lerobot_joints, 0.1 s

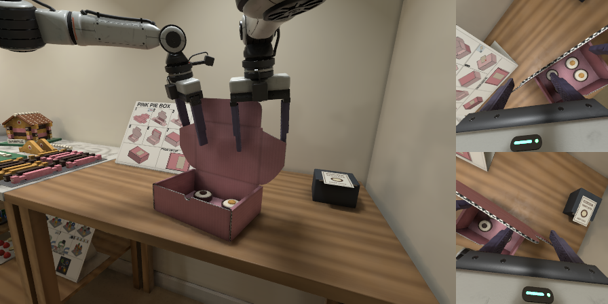R joints 105 17 -102 50 98 -81 6, 674 -174 187, 26 0 -97, 42 -90 11, 99. L joints 107 0 -108 43 102 -76 15, 673 39 187, 33 0 -94, -43 -89 -15, 100. Torso joints 373. Base. Camera 158 -382 301, 84 49 -24, 52 -86 4
{"right_j1.pos": 105.2, "right_j2.pos": 17.2, "right_j3.pos": -102.1, "right_j4.pos": 49.8, "right_j5.pos": 98.1, "right_j6.pos": -80.9, "right_j7.pos": 5.9, "right_grip.pos": 77, "left_j1.pos": 106.8, "left_j2.pos": 0.1, "left_j3.pos": -108.0, "left_j4.pos": 43.5, "left_j5.pos": 101.7, "left_j6.pos": -75.7, "left_j7.pos": 15.2, "left_grip.pos": 78, "t1.pos": 373.1, "forward.pos": 0.0, "left.pos": 0.0, "turn_left.pos": 0.0}

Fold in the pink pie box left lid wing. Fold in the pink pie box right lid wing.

{"right_j1.pos": 106.1, "right_j2.pos": 21.3, "right_j3.pos": -102.5, "right_j4.pos": 58.7, "right_j5.pos": 96.7, "right_j6.pos": -79.1, "right_j7.pos": 18.0, "right_grip.pos": 74, "left_j1.pos": 107.7, "left_j2.pos": 2.3, "left_j3.pos": -108.2, "left_j4.pos": 49.0, "left_j5.pos": 101.2, "left_j6.pos": -75.4, "left_j7.pos": 25.7, "left_grip.pos": 74, "t1.pos": 373.0, "forward.pos": 0.1, "left.pos": 0.0, "turn_left.pos": 0.0}
